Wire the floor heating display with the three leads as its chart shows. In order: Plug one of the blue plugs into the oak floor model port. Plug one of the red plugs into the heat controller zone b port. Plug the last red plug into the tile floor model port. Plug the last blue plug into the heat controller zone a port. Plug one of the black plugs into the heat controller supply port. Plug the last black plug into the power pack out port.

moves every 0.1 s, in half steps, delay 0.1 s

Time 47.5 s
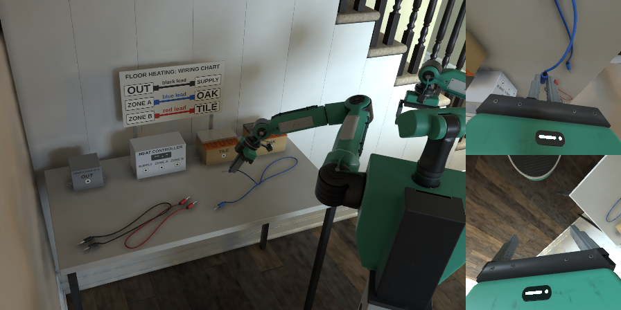C534 R687709627500600499404500529110e765667579 L523776640451587492516500401014e637697631

L584500584502554499500
L587500585502554499500
L587500585500554500500e539480470
L587500585500554500500
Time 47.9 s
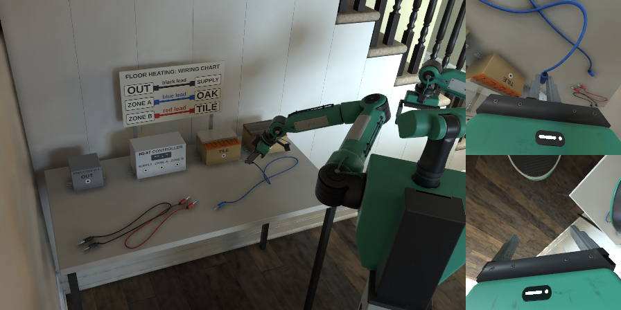C534 R687709627500600499404500529110e765667579 L541776658451586512477500403014e648691624

L586500583501554497500
L587500580501556497500
L587502580502556499500e512492488
L585514581502554499500e505498496
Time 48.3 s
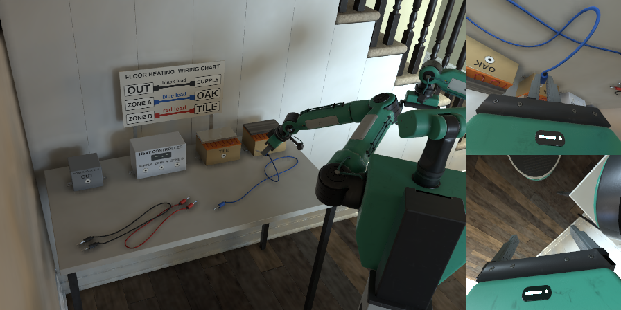C534 R687709627500600499404500529110e765667579 L557776674458586527445500416014e654687619

L580528579500554500500e496510506
L558550564500550500500
L538566547501546497500
L517560525501530497500
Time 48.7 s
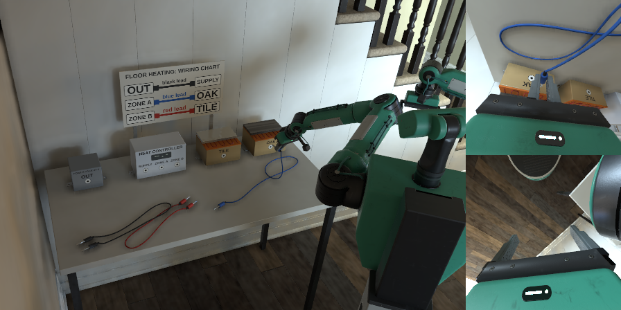C534 R687709627500600499404500529110e765667579 L575782692473586543415499448014e654689619

L505542511502514499500
L498520501
L499506498500502500500
hold
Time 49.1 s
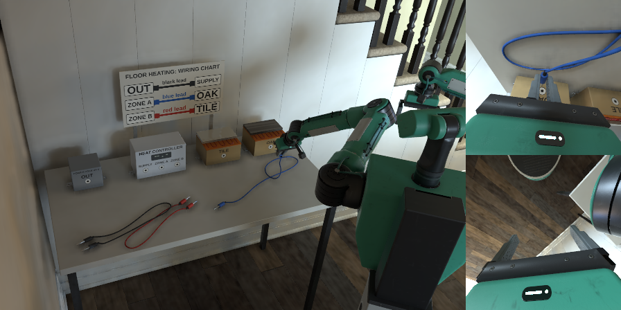C534 R687709627500600499404500529110e765667579 L577792696480586546408500460014e652695623

hold
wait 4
L498498496
hold
hold
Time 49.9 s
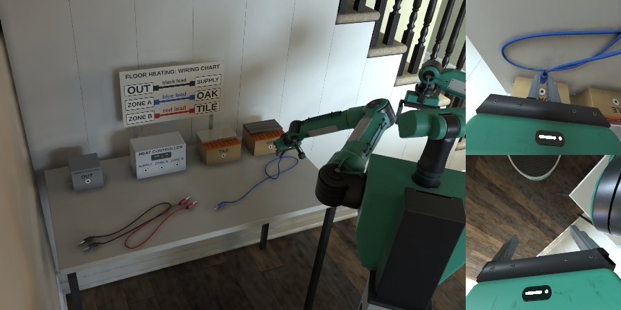C534 R687709627500600499404500529110e765667579 L577792696480586546408500461014e651695623

L499498498
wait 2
L493498503
L487498510
L482498514
L485496515
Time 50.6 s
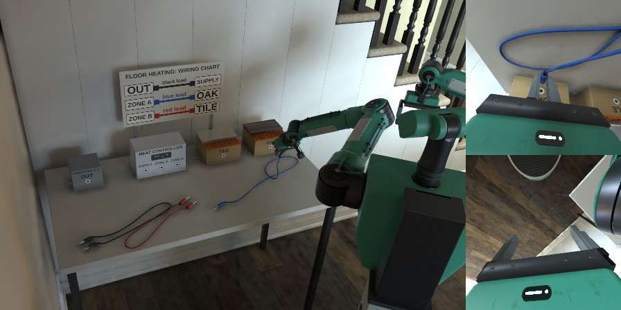C534 R687709627500600499404500529110e765667579 L576792697480587546408500461014e650696624

L487496516e480502513
L490498517e480504513
L492498517e483508512
L491498515e485510511
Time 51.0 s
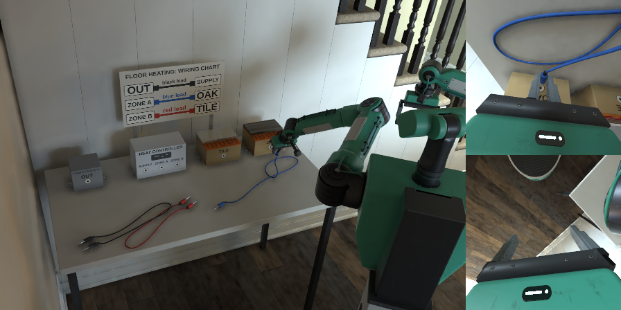C534 R687709627500600499404500529110e765667579 L573792701480587546408500461014e646696626

L493498518e483510512
L491498524e481510512
L488498527
L485496530
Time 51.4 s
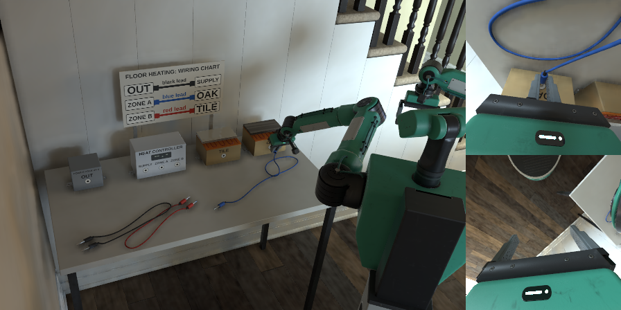C534 R687709627500600499404500529110e765667579 L571792705480587546408500461014e643697628

L486496528
L487496530
L489498520
hold
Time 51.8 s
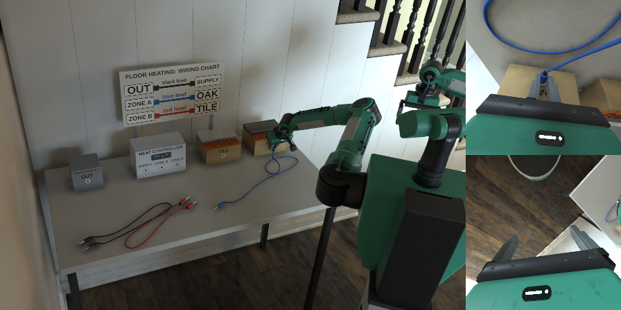C534 R687709626499600499404500529110e765667579 L570792709481587545408500461014e640699630

L493498514
hold
hold
hold
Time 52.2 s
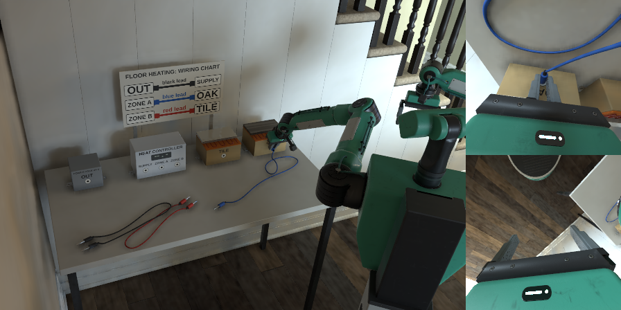C534 R687709626499600499404500529110e765667579 L570792709481588544408500461014e640699630

hold
hold
hold
hold
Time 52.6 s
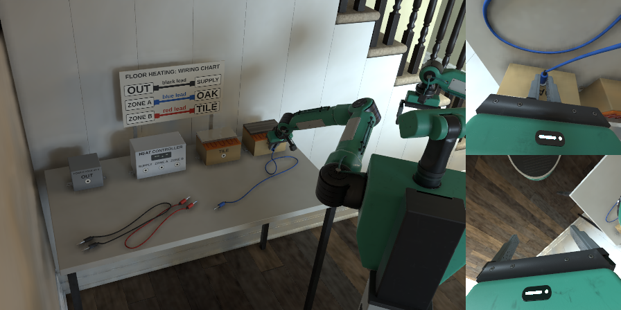C534 R687709626499600499404500529110e765667579 L570792709481588544408500461014e640699630

hold
hold
hold
hold
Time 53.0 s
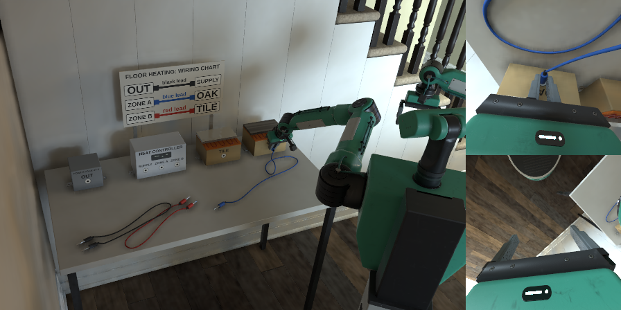C534 R687709626499600499404500529110e765667579 L570792709481588544408500461014e640699630

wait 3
L495498504
L499498498505500502518
L498498496
hold
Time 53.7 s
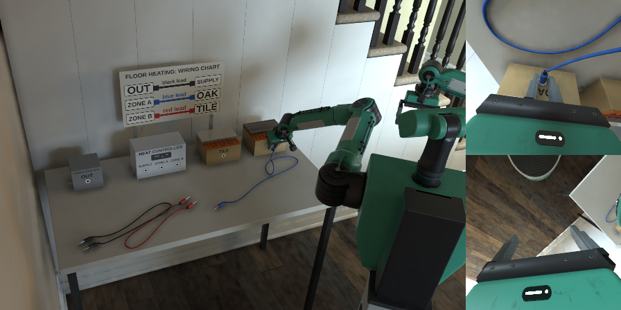C534 R687709627500600499404500529110e765667579 L570792710481587545408500461030e640699630

hold
L502492495
L505478487
L505462476e510474489
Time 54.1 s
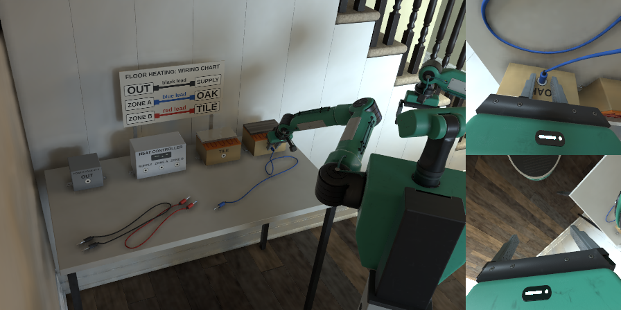C534 R687709627500600499404500529110e765667579 L570792709480587546408500461032e641699630

L491444454500506500500e508452483
L473440431500516500500e496446486
L444454420500520500500e474456500
L421480418500522500500e448472516
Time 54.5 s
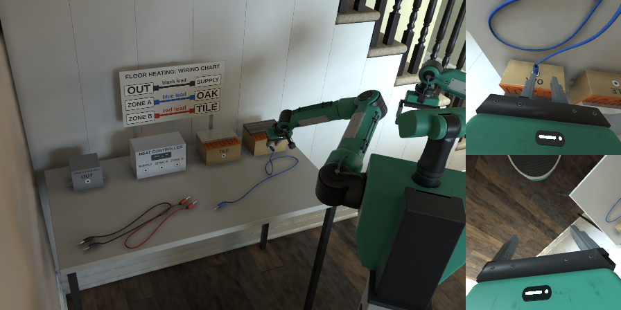C534 R687709627500600499404500529110e765667579 L566781698483586548405500468032e643689626

L409494420500524500500
L409494421499524498500
L411492421499524498500
L411492419500524500500e413494525
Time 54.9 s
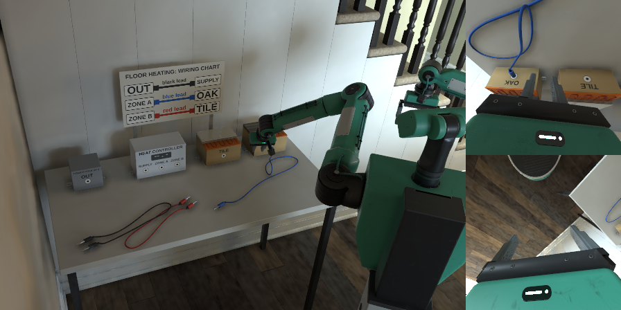C534 R687709627500600499404500529110e765667579 L548779682492586550401500484032e630684630

L411492419500524500500e405492521
L413492420500522500500e403498518
L411492419500522500500e400504515
L412492418500524500500e396506510
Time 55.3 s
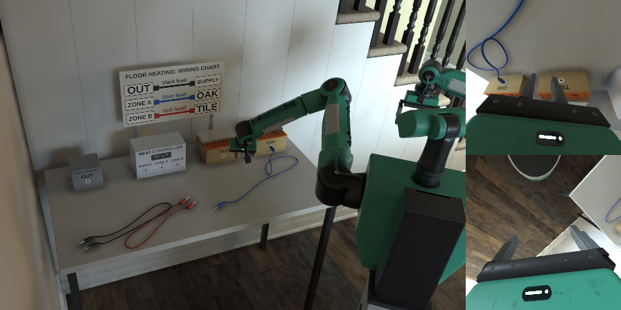C534 R687709627500600499404500529110e765667579 L531778667500586550400500499032e611683635

L413490420500524500500e392506503
L412490418500524500500e390510497
L412490418500522500500e392512492
L412490418500522500500
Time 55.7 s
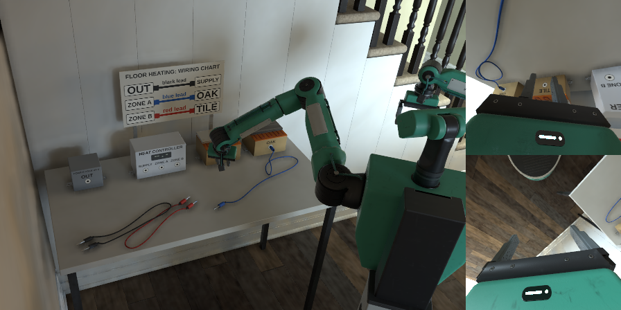C534 R687709627500600499404500529110e765667579 L512777651508587549401500516032e588684635

L412492418500522500500
L410492417500524500500
L411492419503524501500
L413496420503522501500e396522460
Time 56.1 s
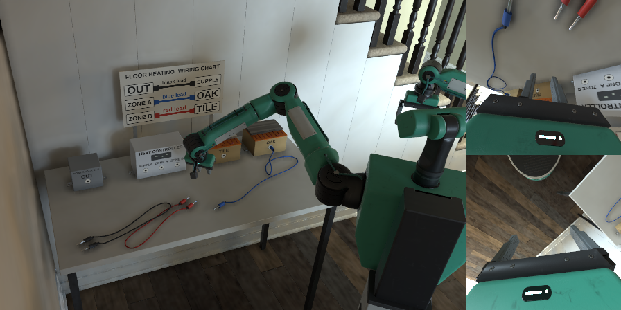C534 R687709627500600499404500529110e766667579 L491775631518587547406500535032e564688631

L418514422500522500500e398530455
L425534428500522500500
L449564448501522502500
L472582471501520502500
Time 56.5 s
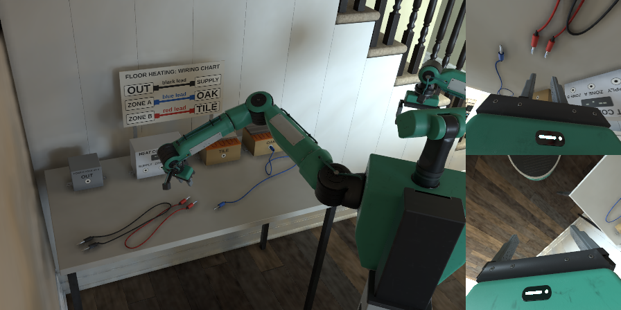C534 R687709627500600499404500529110e766667579 L476779618525586544412500548032e543694622

L493570490500514500500
L500542496498508501500
L504518498
L501504497501502502500
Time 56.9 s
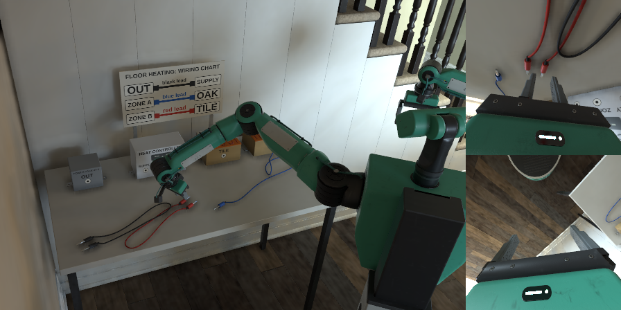C534 R687709627500600499404500529110e766667579 L472793614530587540419501558032e534703617

L501500497
hold
hold
hold
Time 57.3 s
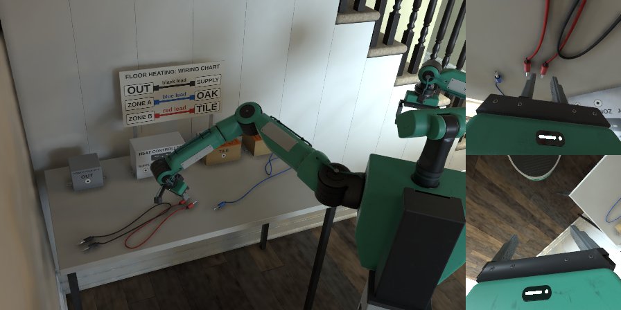C534 R687709627500600499404500529110e766667579 L472794614529586541419500559032e534703617

hold
hold
hold
L502496499
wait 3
L501508497
L501518497
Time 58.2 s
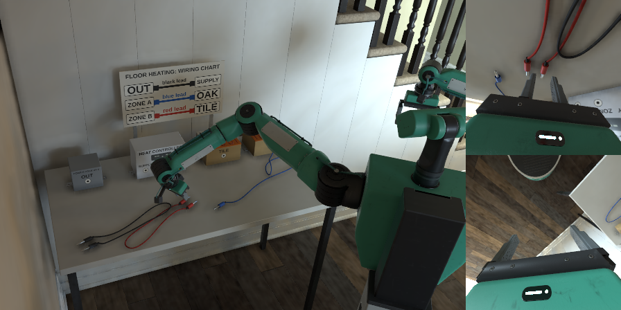C534 R687709627500600499404500529110e766667579 L472794614529587541419500559032e534703617

L501526497500502500500
L501526497
L501520497
L501512497
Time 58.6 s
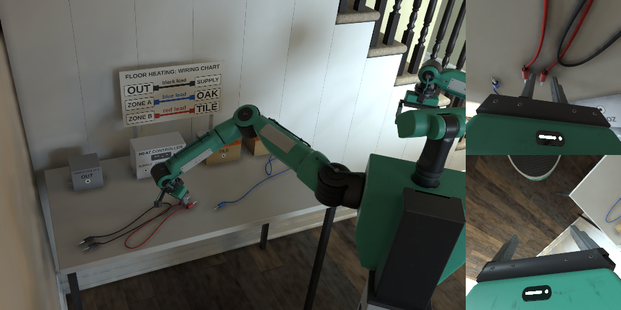C534 R687709627500600499404500529110e766667579 L472800614530586540420500559032e533706616

hold
L501500497500500500468
hold
hold
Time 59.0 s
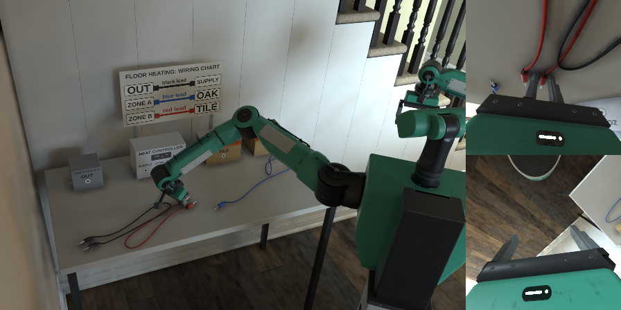C534 R687709627500600499404500529110e766667579 L472801614530587540420500559014e532707616

hold
L502494499
L502478499
L503458501500496500500e511476506
L502440510500482500500
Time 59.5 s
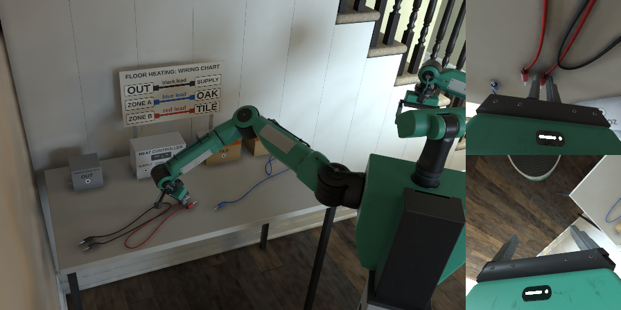C534 R687709627500600499404500529110e766667579 L472800614530587540419500559013e533706616

L501434522500466500500
L501440537500458500500
L502452549500452500500
L502468560500452500500
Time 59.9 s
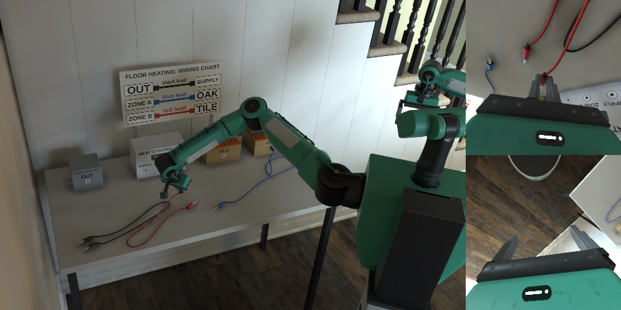C534 R687709627500600499404500529110e766667579 L472788619521587545409500541013e539698620

L502482566500450500500
L502492566501452502500
L503500568501452502500e552488525
L504508566500452500500
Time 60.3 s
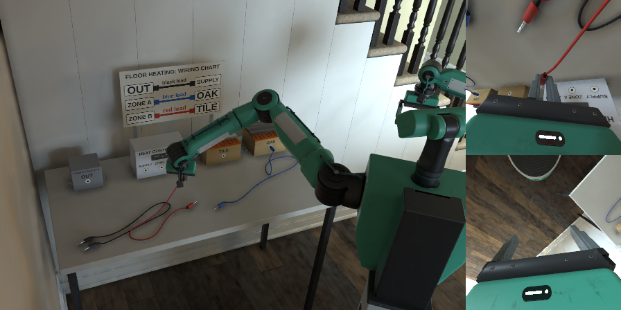C534 R687709627500600499404500529110e766667579 L473783631506587550401500511013e550694626

L501514563500452500500
L500524555500454500500
L497532543501458502500
L497530528501472502500
